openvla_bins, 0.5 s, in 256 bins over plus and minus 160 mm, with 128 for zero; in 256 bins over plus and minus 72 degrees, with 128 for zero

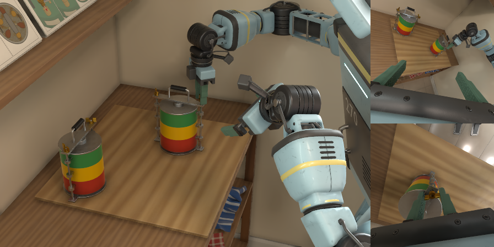R 50 -82 1773, 0 85 53, 33 50 -80, 31. L 132 -23 1247, -37 8 93, 68 -65 33, 110. Base. Camera 1074, 0 -85 -53

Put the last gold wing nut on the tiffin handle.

129 128 130 128 128 128 1 128 128 128 128 128 128 255 128 128 128
